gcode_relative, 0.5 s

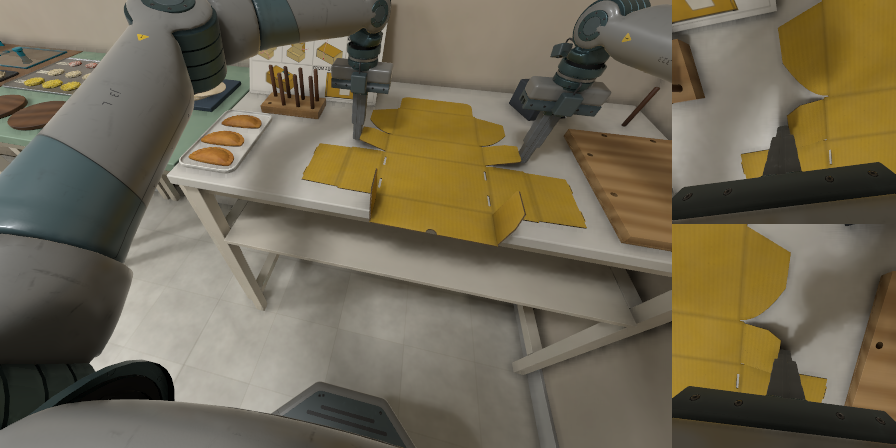R 746 -298 24, 0 0 -100, -2 -100 0, 0. L 754 103 23, 0 0 -100, -2 -100 0, 0. Base. Camera 132 16 409, 62 15 -77, 23 -97 0

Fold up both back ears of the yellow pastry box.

T1 G91 G1 X1.3 Y41.0 Z37.4 A8.1 B-0.2 C-0.3 S0.0
T2 G91 G1 X-0.9 Y-40.8 Z36.1 A-8.2 B0.2 C0.0 S0.0
